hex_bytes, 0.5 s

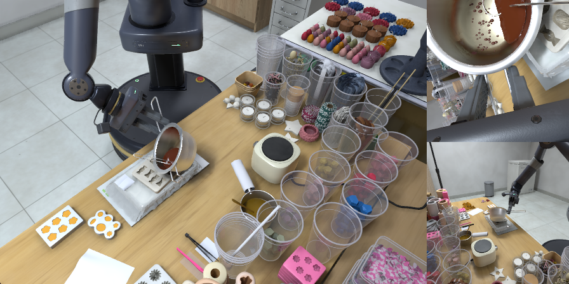R -133 608 582, 81 59 -3, -59 79 -17, 28. Camera 730, 1 75 66, 100 -1 0

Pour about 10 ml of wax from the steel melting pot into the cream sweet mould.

8038157EC8C47F7832FFF
